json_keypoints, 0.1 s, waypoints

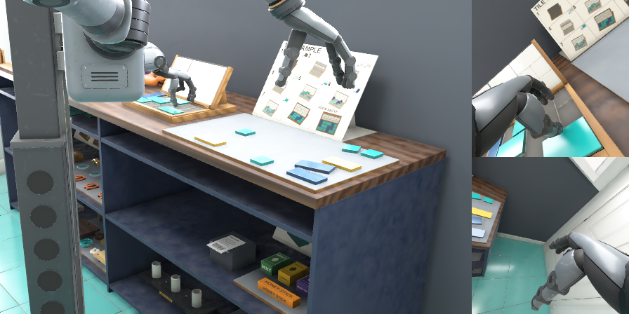R 431 -387 333, 0 -1 -100, 100 0 0, 96, tips 17 -13 122, 29 106 123, 6 107 125, -18 107 121. L 274 610 62, 14 7 -99, -84 -51 -16, 50, tips 17 -13 124, 27 -80 124, 6 -80 125, -13 -40 67. Base. Camera 113 -1360 528, 17 93 -33, 98 -17 3
{"right": {"points": [431.0, -385.6, 453.1, 373.0, -386.8, 333.1, 489.0, -386.8, 333.1], "thumb": [16.8, -12.7, 121.9], "index": [29.1, 106.0, 123.5], "middle": [5.6, 107.0, 124.6], "ring": [-18.0, 106.8, 121.1]}, "left": {"points": [257.8, 601.4, 180.6, 244.7, 592.4, 56.6, 303.9, 628.4, 67.6], "thumb": [16.8, -13.4, 123.8], "index": [26.6, -80.1, 124.5], "middle": [5.6, -79.9, 124.6], "ring": [-13.1, -40.3, 66.8]}, "base": [0.0, 0.0, 0.000]}

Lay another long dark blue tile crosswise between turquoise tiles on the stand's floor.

{"right": {"points": [430.0, -387.9, 452.5, 371.9, -387.9, 332.5, 487.9, -387.9, 332.5]}, "left": {"points": [287.2, 534.6, 200.6, 272.4, 525.0, 76.3, 334.4, 563.8, 88.0], "thumb": [16.8, -11.4, 123.8], "index": [26.6, -82.1, 124.5], "middle": [5.6, -81.9, 124.7], "ring": [-13.4, -40.7, 65.3]}}
